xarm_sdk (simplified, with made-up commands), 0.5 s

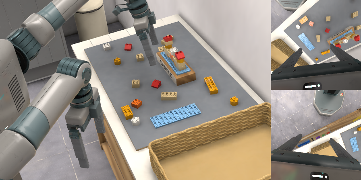R 494 -168 1039, 0 0 -100, 0 100 0, 128. L 533 380 998, 18 4 -98, -18 98 0, 128. Base. Camera 967 -985 1931, -29 74 -61, 96 27 -13
right.set_servo_cartesian([493.6, -168.2, 1039.1, -180.0, -0.1, 180.0])
right.set_gripper_position(850)
left.set_servo_cartesian([533.3, 380.3, 997.8, 179.9, 10.5, -169.5])
left.set_gripper_position(850)
base.move(0.0, 0.0, 0.0)

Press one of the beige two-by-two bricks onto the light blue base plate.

right.set_servo_cartesian([493.9, -168.3, 1038.9, -180.0, -0.1, 179.9])
left.set_servo_cartesian([485.4, 491.7, 958.9, 179.9, 28.0, -151.6])
base.move(0.0, -0.1, 0.0)
